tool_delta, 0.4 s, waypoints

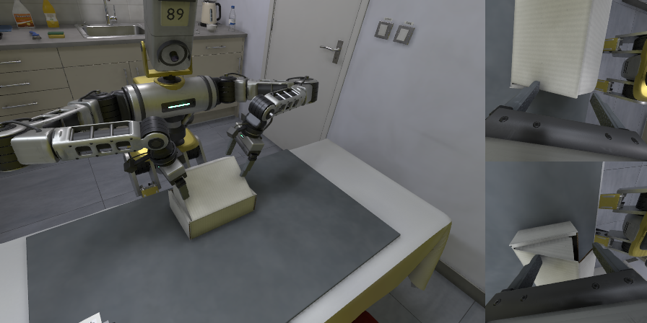R -154 518 578, 10 96 28, -64 -15 75, 97. L 21 517 699, -29 96 0, -48 -15 87, 98. Base. Camera 1412, 5 59 80, 100 -8 0

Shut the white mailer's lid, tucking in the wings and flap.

R495496509527499513487 L505496510527501486486 B500500500
